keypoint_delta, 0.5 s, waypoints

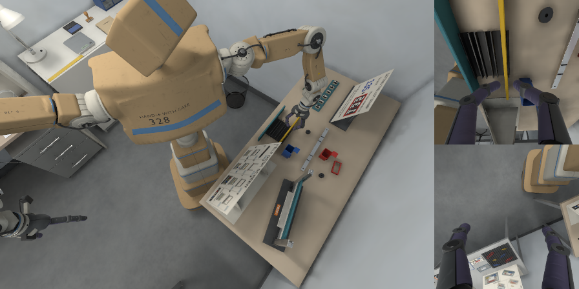R -561 701 28, 0 100 0, 93 0 36, 126, tips 0 -74 146, 0 74 147. L 369 1027 569, -17 96 -20, 77 0 -64, 22, tips 0 20 146, 0 -19 147. Base. Camera 1149, -5 91 41, 100 5 0

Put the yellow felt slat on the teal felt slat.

L501508511504500496497500502t500499500i500500500 B500499500
